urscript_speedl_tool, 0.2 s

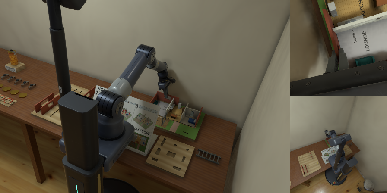R 234 995 1440, 25 96 -11, -41 0 -91, 5. Base. Camera 1062, 5 57 82, 100 -8 0

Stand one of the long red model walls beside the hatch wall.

speedl(in_tool([-0.003, 0.001, 0.025, 0.00, 0.00, 0.00]), a=5)
rq_move(254)
set_base([0.000, 0.000, 0.00])
